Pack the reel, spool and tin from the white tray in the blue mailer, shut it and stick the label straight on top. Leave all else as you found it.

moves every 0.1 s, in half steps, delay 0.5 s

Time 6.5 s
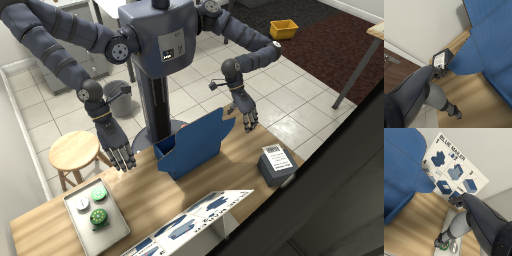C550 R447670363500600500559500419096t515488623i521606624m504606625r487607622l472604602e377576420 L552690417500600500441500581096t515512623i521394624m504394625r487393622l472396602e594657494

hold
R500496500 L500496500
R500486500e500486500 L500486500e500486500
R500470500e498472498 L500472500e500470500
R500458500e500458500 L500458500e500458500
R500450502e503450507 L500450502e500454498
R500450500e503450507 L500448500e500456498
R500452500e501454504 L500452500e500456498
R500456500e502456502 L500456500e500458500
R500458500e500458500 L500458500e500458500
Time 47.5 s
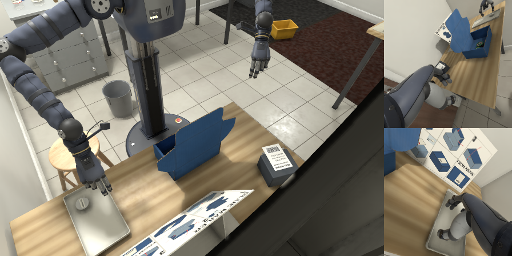C550 R419702350501600500551500414063t515507624i524586625m506586625r490540566l479539560e357612418 L571669471497598483516518597031t515476624i524430625m506430625r490460566l479461559e581601578

hold
hold
R500500500
R500502500
R500510500
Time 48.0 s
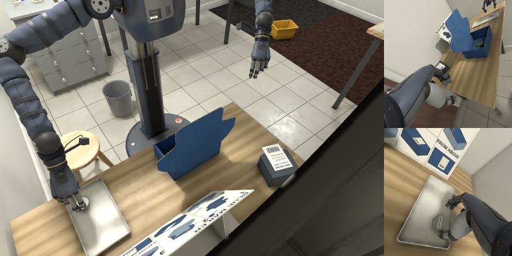C550 R404705340501600501541500409063t515507624i524586625m506586625r490540566l479539560e357613418 L571669471497598483516518597031t515476624i524430625m506430625r490460566l479461559e581601578

R500518500
R500532500
R500544500e515526492
R500546502
R500540500t500503500i500497500m500497500
R498532502t500512500i500488500m500488500
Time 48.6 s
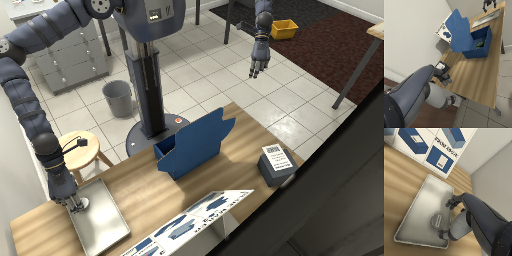C550 R404706340501600501541500409063t515507624i524586625m506586625r490540566l479539560e358614418 L572669471497598483516518597031t515476624i524430625m506430625r490460566l479461559e581601578

R498520500i500488500m500488500
R500510500t500511500i500488500m500488500
Rt500510500i500494500m500490500
Rt500504499i499498499m500500499r500500499
Rt501511498i499496499m500498499r500500497l500500498
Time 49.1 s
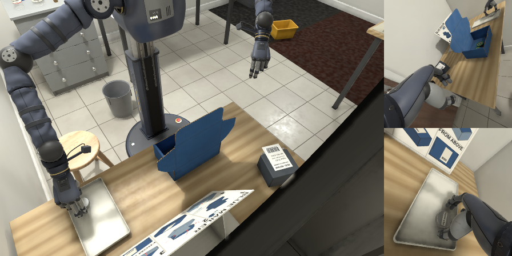C550 R404717340501600501541500409060t515509624i524584625m506584625r490540566l479539560e361621417 L572669471497598483516518597031t515476624i524430625m506430625r490460566l479461559e581601578

Rt501517496i499493498m500495497l501500497
Rt501515497r500500497
Rt501517497i499489498m499490498r500500497l501501497
Rr500500497
Rr500500497l500500498
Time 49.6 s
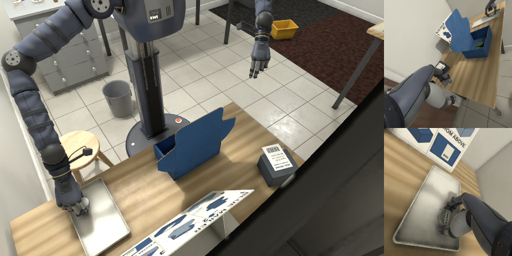C550 R404718340501600501541500409041t515518624i524574625m506574625r490540565l479539559e362622417 L572669471497598483516518597031t515476624i524430625m506430625r490460566l479461559e581601578

Rr500500497l500500498
hold
Rt501518496m500492497r500501498l500501498
R500498500
R500490500
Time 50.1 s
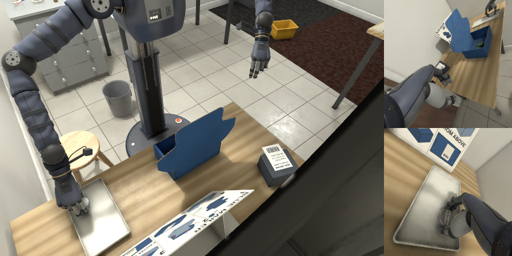C550 R404718340501600501541500409039t515519624i524573625m506573625r490540561l479540555e362622417 L572669471497598483516518597031t515476624i524430625m506430625r490460566l479461559e581601578

R500478500m500492498r499501499l500501499
R500464500
R500452500
R500456500r500501499
R500468500
R500484500
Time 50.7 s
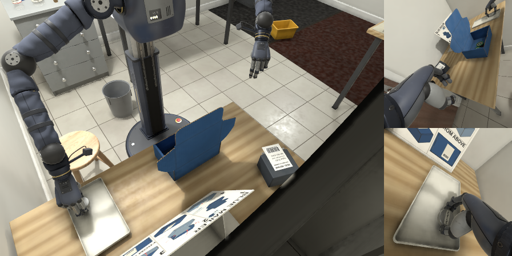C550 R404717340501600501541500409039t515519624i524573625m506572625r491541558l479541552e361620417 L572669471497598483516518597031t515476624i524430625m506430625r490460566l479461559e581601578

R500494500
hold
hold
R511496508500496500500
R526494516500492500500
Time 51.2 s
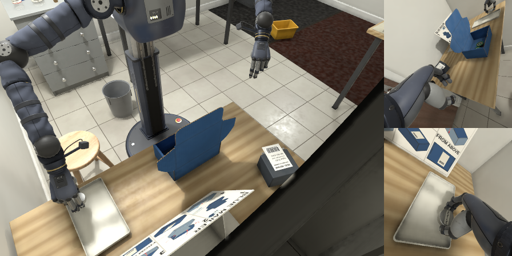C550 R403707340501600500541500409039t515519624i524573625m506573625r490542556l478541551e358614418 L572669471497598483516518597031t515476624i524430625m506430625r490460566l479461559e581601578

R548490530500486500500
R569486541500480500500
R583480549500474500500
R591478554500472500500
R594478557500470500500
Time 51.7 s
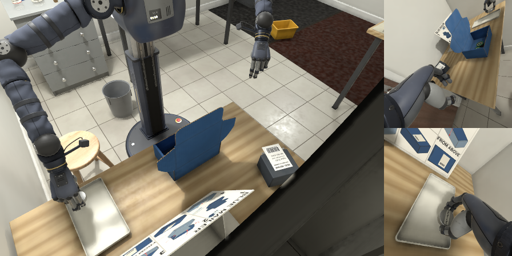C550 R406706341501600500543500410039t515519624i524573625m506573625r490542556l478541551e358613418 L571669471497598483516518597031t515476624i524430625m506430625r490460566l479461559e581601578

R594480557500470500500
R594480557500470498500
R594480557500470498500
R594482557500472500500
R595482555500472500500
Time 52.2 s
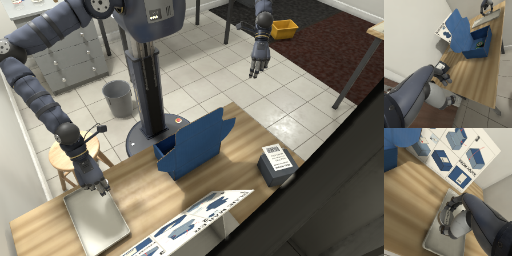C550 R428702354500600500563500422039t515519624i524573625m506573625r490542556l478541551e359614417 L572669471497598483516518597031t515476624i524430625m506430625r490460566l479461559e581601578

R597480555500470500500
R594482557500470500500
R595486555500472498500
R595490551500472498500
R590496544500472500500e564536477
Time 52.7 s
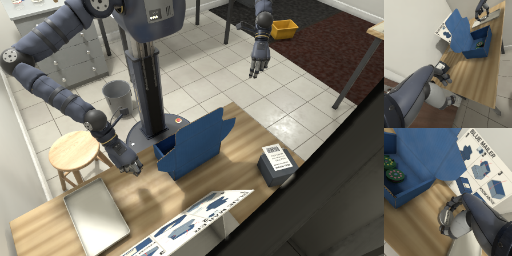C550 R451697368500600500580500440039t515519624i524573625m506573625r490542556l478541551e363620415 L571669471497598483516518597031t515476624i524430625m506430625r490460566l479461559e581601578

R581500539500476500500
R561502528500484498500
R538502518500490498500
R517502507500494500500
hold
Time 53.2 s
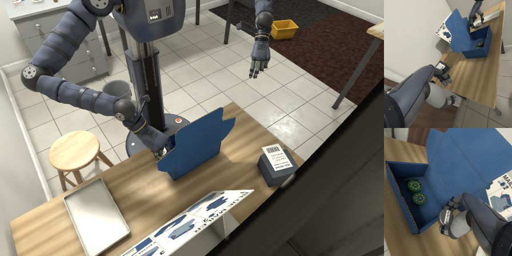C550 R479694383501600500594499466039t515519624i524573625m506573625r490542556l478541551e379633409 L572669471497598483516518597031t515476624i524430625m506430625r490460566l479461559e581601578

hold
hold
R500514500
R500534502
R500562502
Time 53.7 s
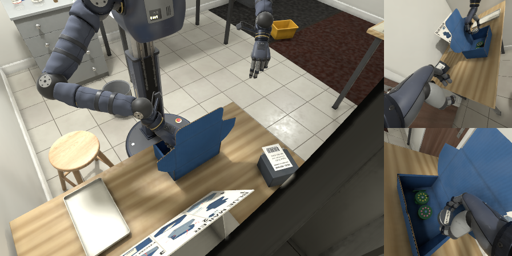C550 R488694387501600500597499475039t515519624i524573625m506573625r490542556l478541551e386637407 L572669471497598483516518597031t515476624i524430625m506430625r490460566l479461559e581601578

R500582500
R500584500
R500570500
R500544500
R500524502t501513498i498492499m501494498
R500512502t500504500i499497500m500498500
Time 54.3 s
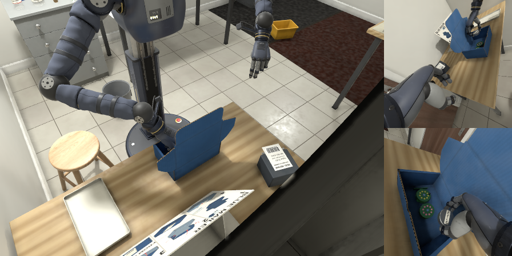C550 R488704387501600500597499475039t515519624i524573625m506573625r490542556l478541551e388641410 L572669471497598483516518597031t515476624i524430625m506430625r490460566l479461559e581601578

R500506500t500499500i500501500m500501500
Rt500498500i501502500m499502500
Rt500497500i501503500m500503500
Rt500497500i500504500m500504500
Rt500495500i500506500m500507500r500499502l500499501
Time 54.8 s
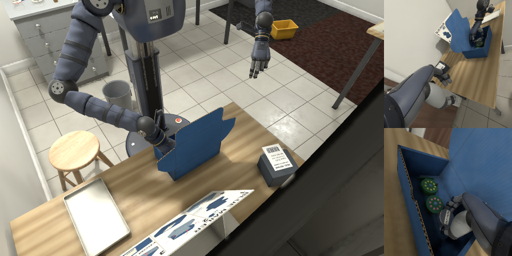C550 R488717387501600500597499475039t515518624i524573626m506573625r490542556l478541551e391646412 L572669471497598483516518597031t515476624i524430625m506430625r490460566l479461559e581601578

Rt500497500i499505500r500498506l500498505
Rm500503500r500500505l500499504
Rr500500503l500499503 L498498498
R500490500r500500502l500500502 L494496487499498504500
R498478502r500500502 L486490474499494508500
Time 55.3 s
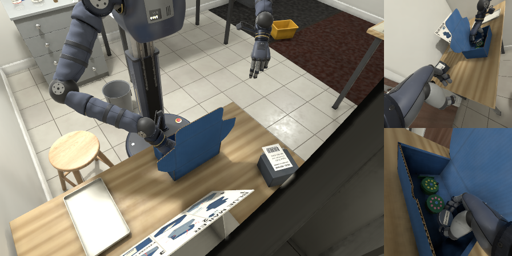C550 R488718387501600500597499475048t515514625i524578626m506577625r490542556l478541551e391646412 L572669471497598483516518597031t515476624i524430625m506430625r490460566l479461559e581601578

R498460500r500500502l501500502 L477482452498488514500
R500444498r500500502 L466474432495482519500
R500430498r500500502l501500502 L458468415494480525500
R498422500 L455466408494478527500
R494420499502502498500r500499501l500500501 L454464406493476529500
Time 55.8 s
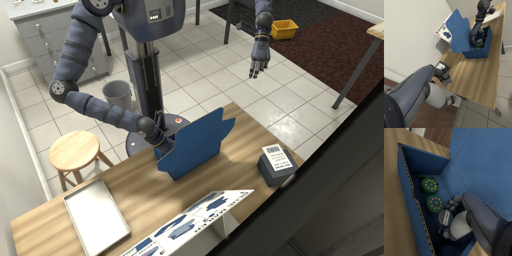C550 R488716387501600500597499475055t515512625i524582626m506582625r490541563l478540557e390645412 L571669469496598482514518597031t515476624i524430625m506430625r490460566l479461559e582603576

R488416496507506495500t500504500i500496500m500496500 L451464408493476529500
R477414492512510490500t500512500i500489500m500489500 L451466408493476529500
R465410489517516484500t500505500i500498500m500498500 L452466406494476527500
R455408487521522481500i500498500m500498500e437436504 L452466406494476527500e494542408
R450406484526524478500t500501500i500498500m500499500 L451464408493476529500
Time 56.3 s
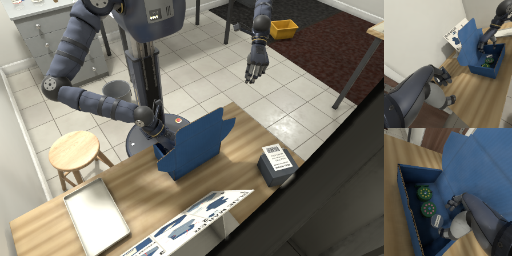C550 R488699387501600500597499475055t515512625i524582626m506582625r490541565l479539559e386638409 L560661449479595476493523597031t515476624i524430625m506430625r490460566l479461559e587613559

R455406479528526476500t501507499i500494499m500494499r500500499l500500499 L451466408493476529500
R464408472528526474500t500503500i500496500m500497500r500500501l500499500 L451470410494476527500
R478410460528526474500t500503500i500497500m500498500r500501500 L452476418494478525500
R491414450526526476500t500509498i500495499m500496499r500501498l501500499 L452484430494480523500
R512426447526526476500t500503500i500498500m500498500r499500500l501500500 L461492450495486517500
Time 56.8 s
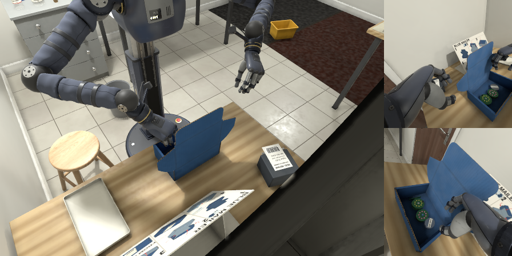C550 R480675385515598512591491460042t515518625i524576626m506576626r490540566l479539559e371623409 L546652423461585465466522591031t515476624i524430625m506429625r490460566l479461559e586625535

R530440452526526476500t500498500i500501500r500499501 L472498469496490512500e479518466
R544464462526524478500l500500501 L488500486e491506482
R553484474521520479500
R547500485515516484500i500501500
R533506493509510491500
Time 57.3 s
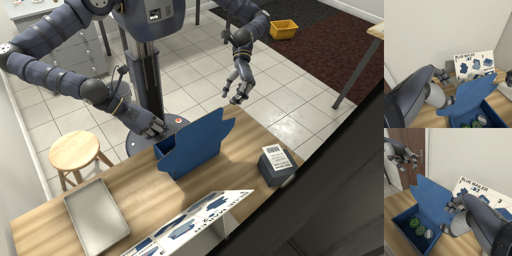C550 R474651376542586528576484436026t515527623i524568625m506569625r490541565l479539559e364614412 L533645401450572452445515582031t515476624i524430625m506429625r490460566l479461559e577636514

R516504498505506497500
hold
R500500502
hold
R502502502 L500500500
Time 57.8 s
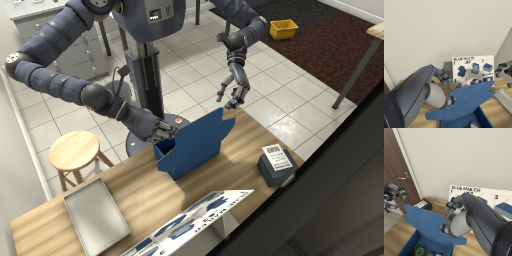C550 R487644368562571534560486421032t515523624i524570625m506570625r490540566l479539560e372621408 L530645398449570450441514580031t515476624i524430625m506429625r490460566l479461559e576637512

R504504503 L496504497
R507508505 L493508493
R513516508 L489516490
R519522509 L486522486
R521524511 L484524483
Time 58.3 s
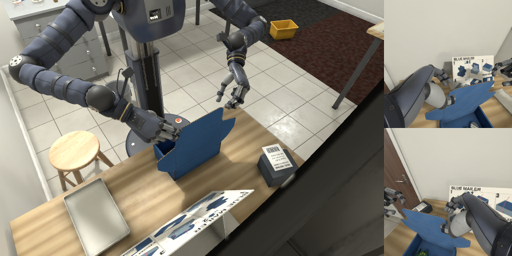C550 R488644368563570534558486420032t515523624i524570625m506570625r490540566l479539560e372622408 L530645398449570450442515580031t515476624i524430625m506429625r490460566l479461559e576637512

R521524511t500503500i500496500m501496500 L482524483t500496500i500503500m500503500
R515518510t500504500m501495500 L486518488t500495500i500504500m500504500
R509510505i500496500m500495500 L491512493t500495500i500504500m500504500
R506504503t500503500i500495500m500495500 Lt500496500i500504500m500504500
Rt500503500m500495500 Lt500496500i500504500m500504500
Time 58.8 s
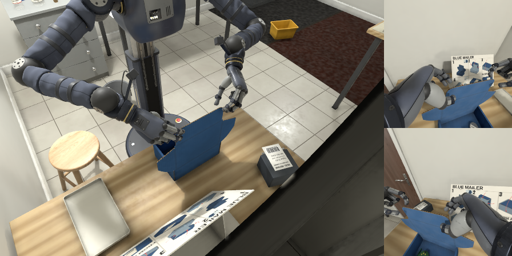C550 R491648369563570534558486420032t515523624i524570625m506570625r490540566l479539560e375624408 L528648395449570450442514580031t515476624i524430625m506429625r490460566l479461559e573640509

Rt500503500i500495500m500495500 Lt500496500i500504500m500504500
Rt500503500i500495500m500495500 Lt500496500i500505500m500504500
Rt500503500i500495500m500495500 Lt499496500i500505500m500504500
Rt500504500i500495500m500495500 Lt499496500i500505500m500504500
Rt500504500i500495500m500494500 Lt500495500i500505500m500504500
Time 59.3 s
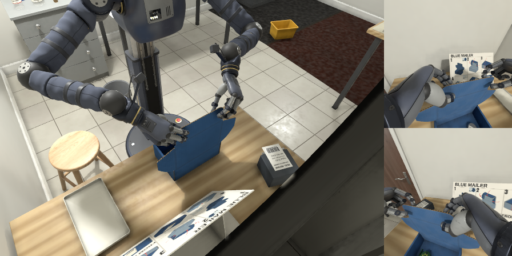C550 R494652371563570534558486420020t515528624i524564625m506563625r490540566l479539560e376627407 L525652393449570450442515580020t515470624i524435625m506435625r490460566l479461559e571642508

Rt500504500i500495500m500495500 Lt500495500i500505500m500504500
Rt500504501i500494500m500499500 Lt500497500i500505500m500504500
Rt499504500i500499499 L500500500t500501500i500505500m500504500
Rt499505500i500501499 Li499501499m500504500
Rt500504499i499496499m500497499 Lt500493498i499503498m500500499
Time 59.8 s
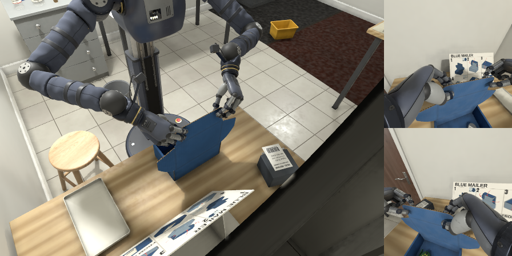C550 R494652371563570534558486420008t515533624i524557626m507555626r490540566l479539560e376626407 L525652393449570450442515580007t515464624i524443625m506441625r490460566l479461559e571642508

Rt501510496i498491498m499494497r500501498l500501498 Lt501485496i498505498m500502498r500500498l500499499
Rt502515494i497488496m499491496r500500497l501500497 Lt502481493i498508497m500505497r500500497l501500497
Rt502517493i497488495r500500497l501500497 Lt502481493i497510496m500506497r500500497l501499497
R500500502498500498500i497489496r500500497l501500497 Lt501483493r500500497
R497502506493500495500i497490496r500500497 L497500506495500495500r500500497l501500498
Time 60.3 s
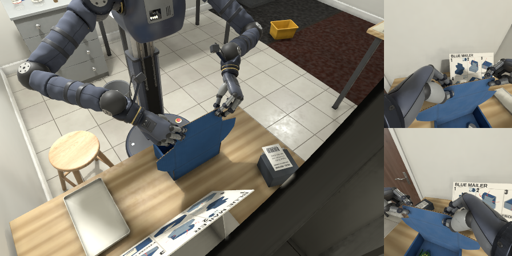C550 R494651371563570534558486420001t515537625i524554625m507553626r490540566l479539560e376626407 L525652393449570450442515580002t515464625i524447626m506447625r490460566l479461559e571642508

R492502511487500490500r500500497l500500498 L492502511487500490500r500500497l500500498
R485504520476500482500r500500497l500500498 L487504520476500482500m499506497r500500497l500500498
R480506527465500476500 L482506528465500474500
R474512536460500472500t501517494r500501497l500501498 L474510536458500469500t501484494i498511496r500499498l500499498
R471516542457500467500 L469514542455500467500e449572569
